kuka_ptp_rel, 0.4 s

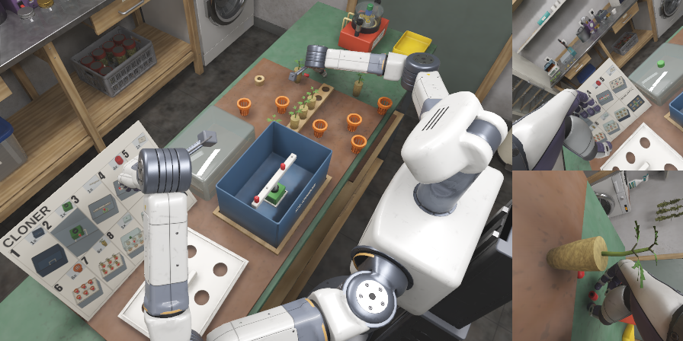R joints 67 62 -73 80 32 -85 45, 573 -581 14, -32 -45 -83, 82 -57 0, 14, tips 14 26 124, 15 68 125, 7 42 71, -10 40 62, -21 39 58. L joints 97 57 -53 104 82 -101 34, 519 281 337, 0 0 -100, -99 17 0, 59, tips 15 -10 124, 21 -85 126, 4 -84 125, -12 -85 122, -27 -87 109. Torso joints 644. Base. Camera 105 510 1022, 33 -46 -82, -82 -58 -1

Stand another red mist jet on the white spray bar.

R: PTP_REL {A1 -2.78, A2 7.00, A3 5.42, A4 2.60, A5 11.16, A6 10.71, A7 1.19}
R: GRIP(0.2)
R: SET_thumb({thumb_x 0.5, thumb_y 11.2, thumb_z -2.2})
R: SET_index({index_x 1.2, index_y -10.8, index_z -2.2})
R: SET_middle({middle_x 0.1, middle_y 0.9, middle_z -1.0})
R: SET_ring({ring_x 0.3, ring_y -0.6, ring_z -0.8})
R: SET_little({little_x 0.9, little_y -0.6, little_z -2.1})
L: PTP_REL {A1 -0.07, A2 0.25, A3 0.10, A4 0.09, A5 0.11, A6 0.07, A7 -0.10}
L: GRIP(60.0)
